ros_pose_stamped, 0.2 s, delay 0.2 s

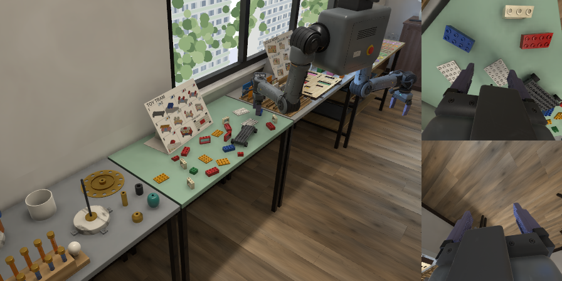R -56 -603 77, 0 0 -100, -97 26 0, 94. L 440 123 74, 0 1 -100, -86 51 1, 77. Base. Camera -960 1433 1080, 69 -48 -54, -57 -82 0
right_pose: {position: {x: -0.0556, y: -0.6029, z: 0.0770}, orientation: {x: -0.608, y: 0.794, z: -0.001, w: 0.000}}
right_gripper: {position: 0.0940}
left_pose: {position: {x: 0.4403, y: 0.1234, z: 0.0744}, orientation: {x: -0.497, y: 0.868, z: 0.004, w: 0.002}}
left_gripper: {position: 0.0770}
base: {forward: 0.0000, left: 0.0000, turn_left: 0.000}

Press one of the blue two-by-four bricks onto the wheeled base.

right_pose: {position: {x: -0.0554, y: -0.6034, z: 0.0773}, orientation: {x: -0.608, y: 0.794, z: -0.001, w: 0.001}}
left_pose: {position: {x: 0.4858, y: 0.0516, z: 0.0773}, orientation: {x: -0.338, y: 0.941, z: 0.000, w: 0.001}}
base: {forward: 0.0001, left: 0.0000, turn_left: 0.000}
